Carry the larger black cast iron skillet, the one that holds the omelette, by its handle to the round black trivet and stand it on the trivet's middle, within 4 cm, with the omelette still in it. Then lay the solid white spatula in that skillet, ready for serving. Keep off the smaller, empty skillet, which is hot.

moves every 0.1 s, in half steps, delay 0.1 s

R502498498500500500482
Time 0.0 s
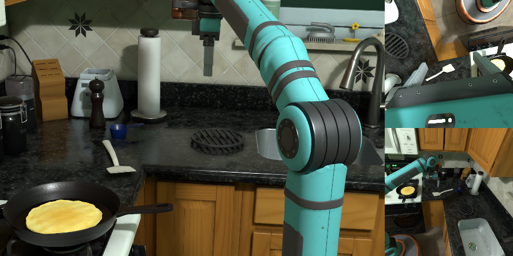C518 R513577586500600500493500400110

R500504490497500505500
R496516478493500509500
R492530461487500518500
R485544444482500525500
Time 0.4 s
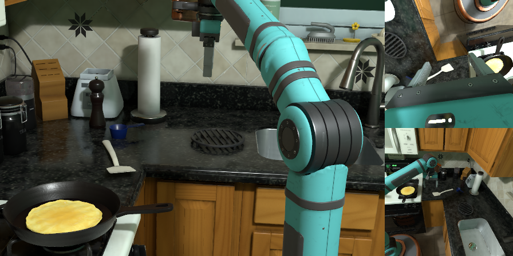C518 R512578584497600498493497400092

R481554432477498532500
R478562425473498535500
R477564421472498537500
R477564421470498539500
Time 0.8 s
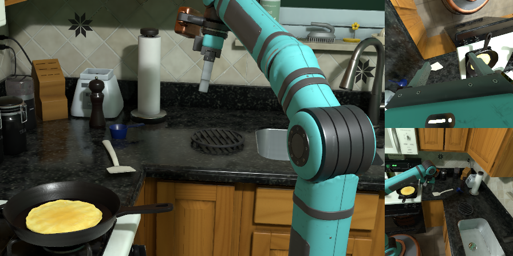C518 R509588574481597484495483402092

R477564419470498539500
R479564420470500539500
R479562420470500537500
R479562420472500537500
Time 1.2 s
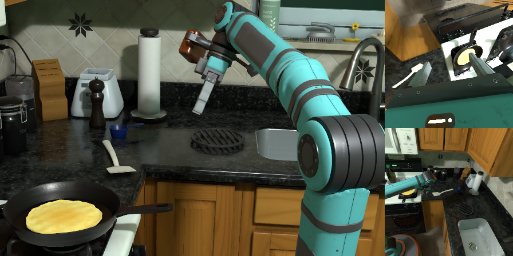C518 R505599561461586468502466406092

R479562420472498539500
R479562422472498539500
R479560422470498539500
R480560426470498537500
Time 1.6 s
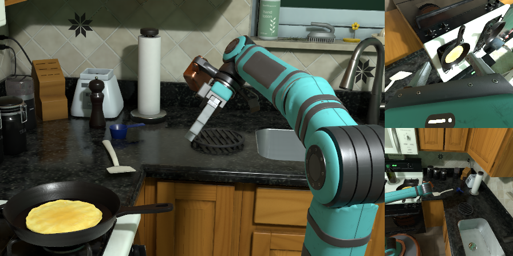C518 R501609548445570454511452413092

R478562427472498537500
R476562429472498537500
R477564431472498537500
R475564435470500537500
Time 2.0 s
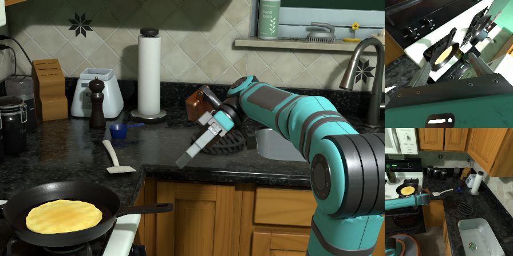C518 R497620536433548443524441423092

R474566441472500537500
R473564446474500537500
R475558455477498532500
R478548467480498526500
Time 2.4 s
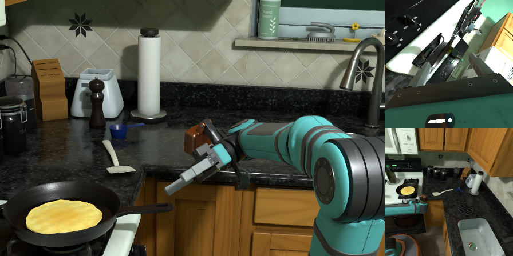C518 R493631526426523437537436433092

R486532478486498516500
R494518489
hold
R502500498
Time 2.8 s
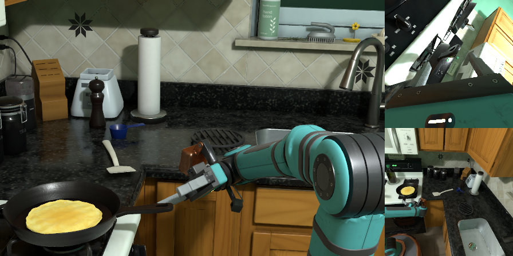C518 R491636523425511435543434438092

hold
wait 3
R504496497
hold
hold
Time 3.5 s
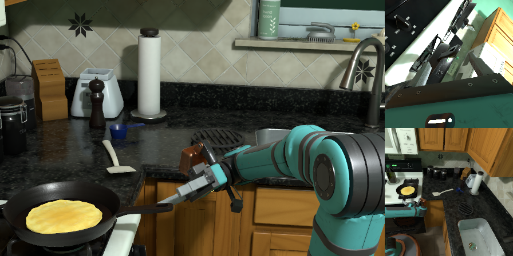C518 R491636523425511435543434438092

hold
R500498498
R488500488
R476502476
R461504462
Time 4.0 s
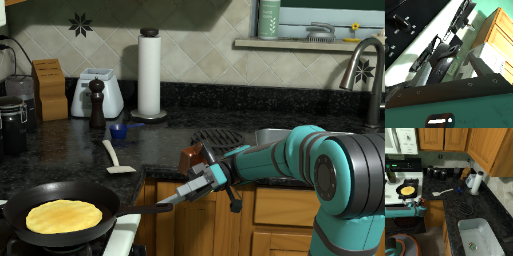C518 R490636522425511435543434438092

R455504457
R450506453
R450506455500500500500
R457506460
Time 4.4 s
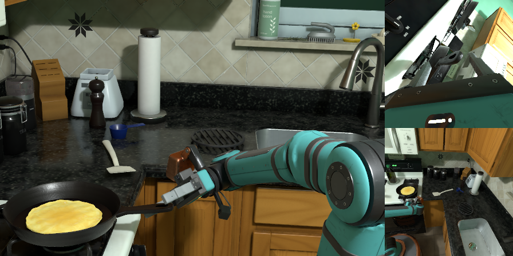C518 R482637515425511435543434438092

R464504467
R478502479
hold
R499498496
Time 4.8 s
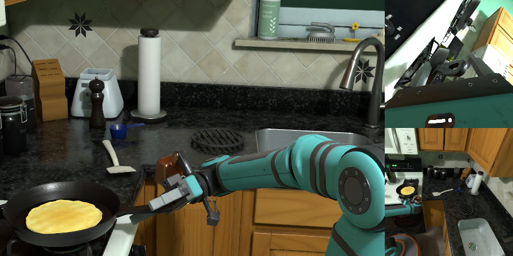C518 R476638510425511435543434439092

hold
hold
R502498500500500500460
R502498500500500500460
R502498500500500500460
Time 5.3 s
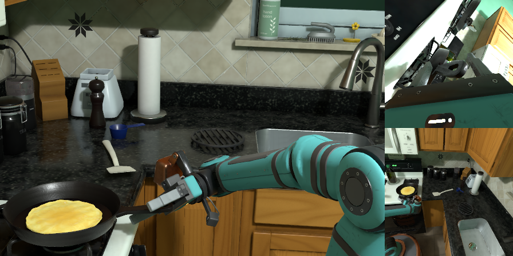C518 R476638510425511435543434438076

R502498500500500500460
R502498500500500500460
R502496498503500504460
R502496500503498506460
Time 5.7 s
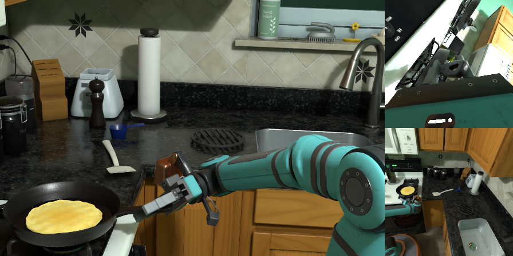C518 R476638510425512435542432439044

R502496500505498505460
R502496500505498505460
hold
R502488498504498510500
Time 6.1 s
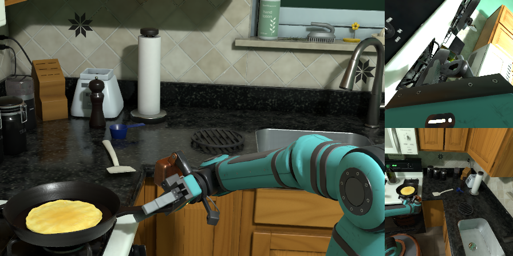C518 R476638510425512435541432440043

R502474498
R502456498502500512500
R502440498503500516500
R504432497
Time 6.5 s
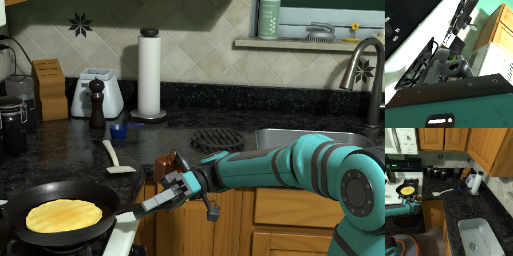C518 R476636510425514435539430440043

R502432498503498530500
R500442498502498536500
R500452498
hold
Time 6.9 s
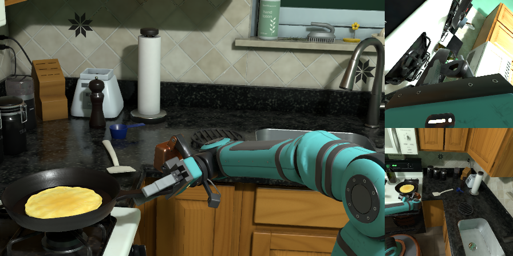C518 R476628509426512434541431441043

R502478500502502522500
R502482498502500536500
R502486498
hold
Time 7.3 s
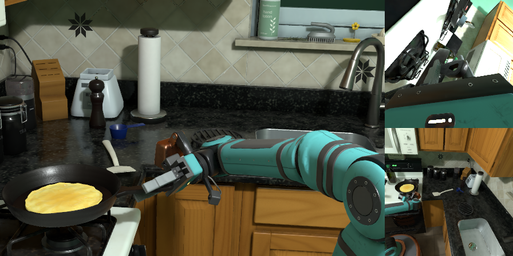C518 R476626510425511435541431441043

R502488500504500524500
hold
hold
R507486515503504534500
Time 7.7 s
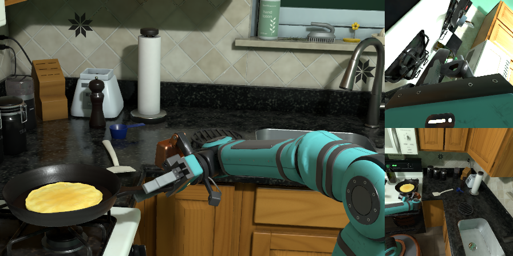C518 R476626510425511435541431440043

R516488538503512530500
R529488566502522528500
R536486587502528528500
R544486606502530526500
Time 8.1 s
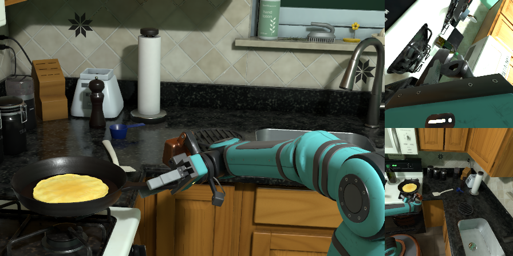C518 R479626517419509442538432437043

R548486622504534526500
R553486629504536524500
R554486633506536523500
R556486633506536523500
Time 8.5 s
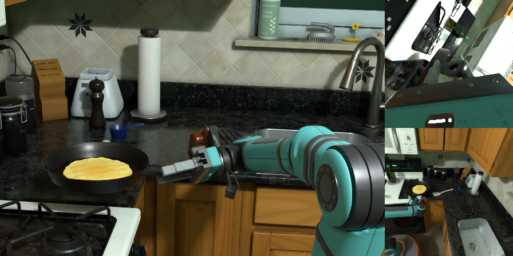C518 R486627537408508462522431431043

R556486633508536523500
R556486633510538523500
R556486633511538520500
R558486634513538520500
